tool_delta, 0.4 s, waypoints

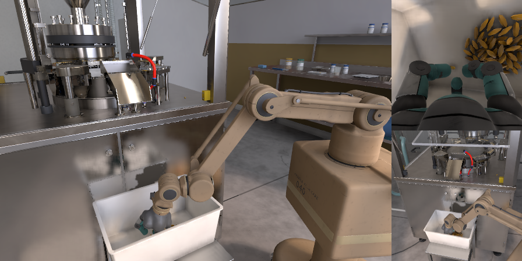R -160 653 703, -34 94 5, 93 34 -14, 23, tips 0 -22 110, 19 11 109, -19 11 109. Camera 1236, 0 34 94, 100 0 0

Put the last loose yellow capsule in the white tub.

R519493466503504508501t500500500i501500500m499500500
